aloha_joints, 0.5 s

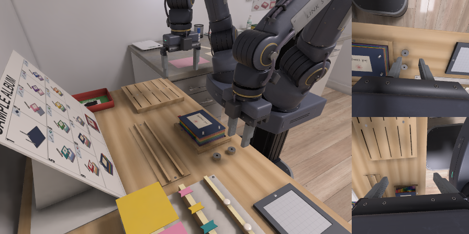R joints -38 25 -4 100 -16 67 131, 390 -26 149, 0 1 -100, -100 -2 0, 110. L joints -8 15 -17 112 -20 52 3, 395 290 71, 0 0 -100, 0 100 0, 40. Torso joints 384. Base. Camera 722 581 413, -37 -74 -56, -89 46 -2
[-0.137, 0.260, -0.301, 1.957, -0.348, 0.906, 0.061, 0.36, -0.664, 0.444, -0.065, 1.737, -0.278, 1.170, 2.293, 1.00, 0.384, 0.000, 0.000, 0.000]

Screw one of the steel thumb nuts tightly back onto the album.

[-0.166, 0.272, -0.288, 1.973, -0.350, 0.892, 0.110, 0.36, -0.562, 0.240, -0.119, 1.856, -0.304, 1.215, 2.130, 1.00, 0.384, 0.000, 0.000, 0.000]
